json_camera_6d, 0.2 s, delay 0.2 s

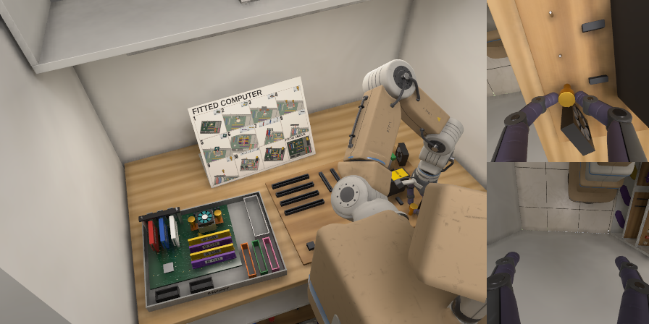R 757 334 456, 9 68 73, -29 -68 67, 126, tips 0 -74 146, 0 74 147. L 531 135 1111, 9 68 73, -15 -72 68, 20, tips 0 17 147, 0 -20 147. Base. Camera 1006, -9 -68 -73
{"right": {"position": [0.757, 0.334, 0.456], "rotation": [-0.953, 0.270, -0.138, -0.290, -0.683, 0.670], "gripper": 0.126, "thumb": [0.000, -0.074, 0.146], "index": [0.000, 0.074, 0.147]}, "left": {"position": [0.531, 0.135, 1.111], "rotation": [-0.985, 0.170, -0.033, -0.147, -0.716, 0.683], "gripper": 0.020, "thumb": [0.000, 0.017, 0.147], "index": [0.000, -0.020, 0.147]}, "base": [0.000, 0.000, 0.000]}

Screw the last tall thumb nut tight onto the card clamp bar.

{"right": {"position": [0.757, 0.334, 0.456], "rotation": [-0.953, 0.269, -0.138, -0.290, -0.683, 0.670], "gripper": 0.126, "thumb": [0.000, -0.074, 0.146], "index": [0.000, 0.074, 0.147]}, "left": {"position": [0.532, 0.135, 1.111], "rotation": [-0.985, 0.170, -0.033, -0.146, -0.716, 0.683], "gripper": 0.003, "thumb": [0.000, 0.007, 0.142], "index": [0.000, -0.005, 0.141]}, "base": [0.000, 0.000, -0.001]}
